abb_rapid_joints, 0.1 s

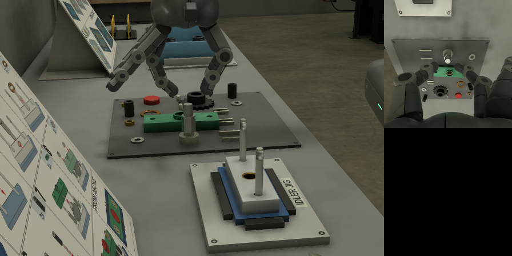R joints -2 10 12 117 -19 62 -12, 496 95 974, 0 0 -100, 98 18 0, 37, tips 0 -35 176, 30 125 157, 0 26 178, -30 125 157. Torso joints 696. Camera 372 994 1231, 12 -93 -35, -99 -12 -2
MoveAbsJ [-1.8,10.4,11.6,116.7,-19.4,62.0,-12.1], vmax, fine, tool0;
g_MoveTo 37.3;
Set_thumb [0.0,-35.0,175.7];
Set_index [30.3,124.6,157.1];
Set_middle [0.0,25.6,177.7];
Set_ring [-30.3,125.0,156.8];
Set_torso [695.7];

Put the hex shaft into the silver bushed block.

MoveAbsJ [-1.9,11.1,11.6,117.1,-19.2,60.7,-11.5], vmax, fine, tool0;
g_MoveTo 12.6;
Set_thumb [0.0,-24.9,173.5];
Set_index [30.3,122.5,158.6];
Set_middle [0.0,17.4,174.1];
Set_ring [-30.3,123.4,158.3];
